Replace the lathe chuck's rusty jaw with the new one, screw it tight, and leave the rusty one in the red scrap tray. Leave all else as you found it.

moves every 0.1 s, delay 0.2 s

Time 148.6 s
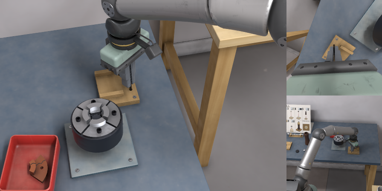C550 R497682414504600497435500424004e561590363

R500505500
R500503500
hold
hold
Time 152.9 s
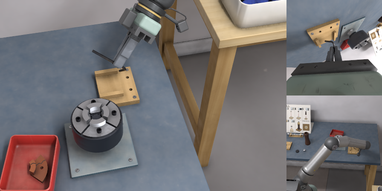C550 R490670417448568448535462415004e579587395

R497504502531472514500
R496505502530471513500
R497506502530470512500
R497508502530469511500
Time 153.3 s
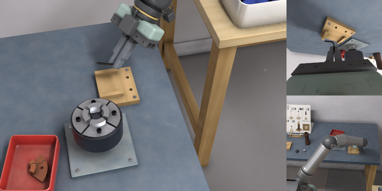C550 R489672418449576460569508428004e581583392

R496509502530469509500
R496512502527471507500
R497513502523475506500e496500496
R499512501517482504500e497500497
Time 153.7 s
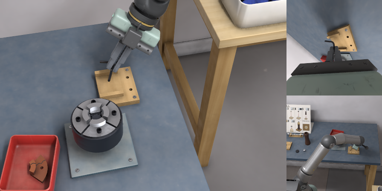C550 R487675419452584476588546487004e581582390

R499508500510489502500e500501502
R500505501505495500500e501502503
Re501501501
hold
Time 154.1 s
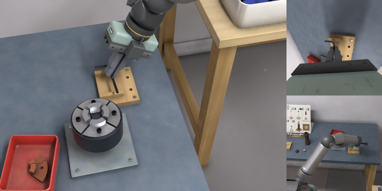C550 R486680419452587485583550525004e580582389

hold
hold
R501503500500500499500
R501507500501500497500
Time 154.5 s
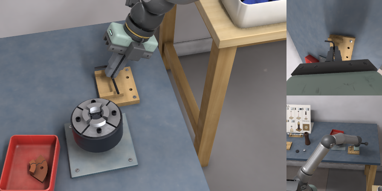C550 R486681419453587485583549527004e581582390

R500507500
R500505499
R501503501
hold
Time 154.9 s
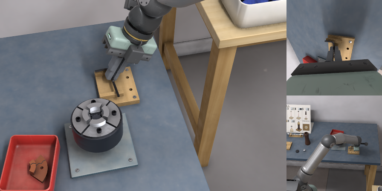C550 R486683419455588486584547527004e579583389

hold
hold
R500500500500500500512
hold
hold
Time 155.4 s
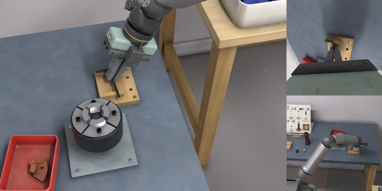C550 R486684419455588486584547527004e579584389

hold
R501497500
R503493501
R506488502500500499540
R508484503500500498540
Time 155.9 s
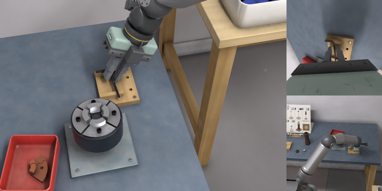C550 R486683419455588486584547527016e579583389

R510478503502499495540
R512469503504499489520
R514462503505500483500
R515459504507500478500
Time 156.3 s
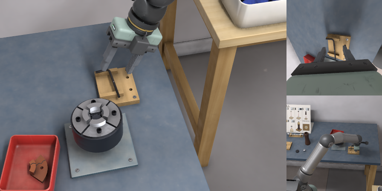C550 R489678420458590486585545527056e582580387

R514460504507500478500
R512464503506500482500
R510473503504500488500
R506482502503500493500
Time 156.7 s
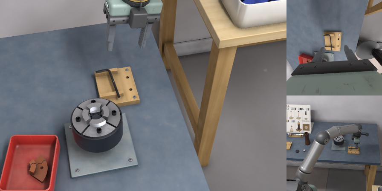C550 R496658422486599495594514531066e578578378

R503491501501500496500
R501497500
hold
hold
